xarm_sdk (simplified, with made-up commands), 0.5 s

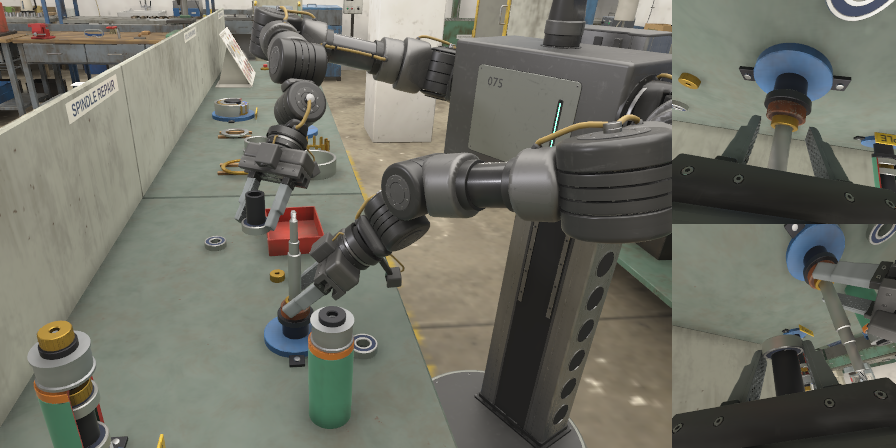R 613 -99 1007, 60 37 -71, -53 85 0, 45. L 592 -12 901, 55 -45 -70, 63 77 0, 56. Base. Camera 909 569 1353, -50 -75 -44, -84 55 2
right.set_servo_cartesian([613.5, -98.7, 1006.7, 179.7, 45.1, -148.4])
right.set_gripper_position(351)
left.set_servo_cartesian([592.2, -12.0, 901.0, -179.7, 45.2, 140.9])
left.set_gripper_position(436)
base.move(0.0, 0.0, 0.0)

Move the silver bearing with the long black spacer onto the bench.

right.set_servo_cartesian([620.6, -136.2, 887.0, 179.6, 45.1, -164.1])
right.set_gripper_position(274)
left.set_servo_cartesian([591.8, -11.7, 901.4, -179.7, 45.2, 140.9])
base.move(0.1, 0.0, 0.0)
